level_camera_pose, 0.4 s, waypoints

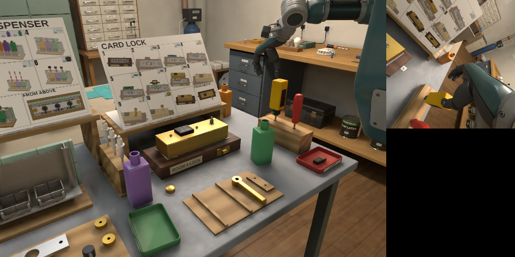R 258 233 924, 22 97 9, -57 6 82, 57, tips 15 10 125, 23 83 126, 6 83 126, -10 41 66, -21 39 60. Camera 1288, -1 44 90, 100 1 0
R565558481522597509443506582057t500500500i500500500m500500500r500500500l500500500

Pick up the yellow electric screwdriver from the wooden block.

R576558481501600500441501581058l500500499
